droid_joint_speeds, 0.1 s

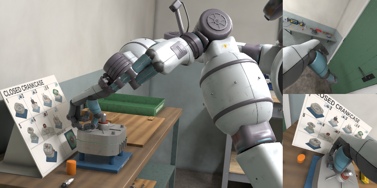R joints 120 13 -99 93 56 -84 97, 781 134 981, 0 2 -100, 97 -23 -1, 0, tips 24 45 132, 27 70 135, 9 54 91. L joints 36 56 33 139 25 -115 109, 532 590 1231, 79 5 -61, 9 -100 4, 68, tips 21 2 153, 21 -118 155, 9 -54 93. Torso joints 439. Base. Camera 272 1553 1380, 21 -96 -17, -97 -23 7

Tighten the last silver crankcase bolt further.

[0.00, 0.01, 0.00, 0.01, -0.01, 0.00, 0.00, 1.00, 0.000, 0.000, 0.000, 0.000, 0.000, 0.000, 0.000, 0.009, -0.018, 0.00, 0.00, 0.00, 0.00, 0.00, 0.00, 0.00, 0.43, 0.000, 0.000, 0.000, 0.000, 0.000, 0.000, 0.000, 0.000, 0.000, -0.001, 0.000, 0.000, 0.00]
